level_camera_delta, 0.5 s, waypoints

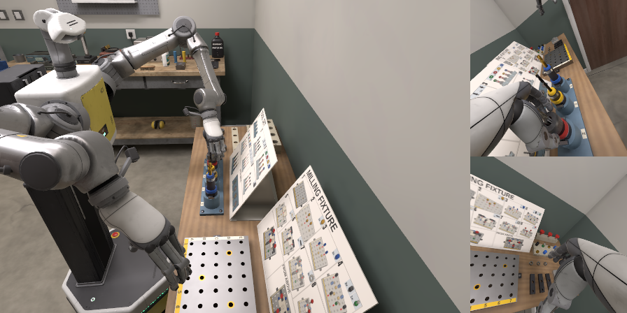R -143 441 322, 0 100 0, 86 0 -51, 104, tips 9 -10 133, 25 112 135, 7 113 135, -11 113 131. L -94 607 943, 0 100 0, -40 0 92, 46, tips 14 -20 134, 25 -82 135, 6 -82 135, -12 -82 132. Base. Camera 735, 0 55 84, 100 0 0

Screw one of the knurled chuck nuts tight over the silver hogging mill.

R500500501 L501501500501557500476t502487498i499510500m500508500r500510500 B500500500
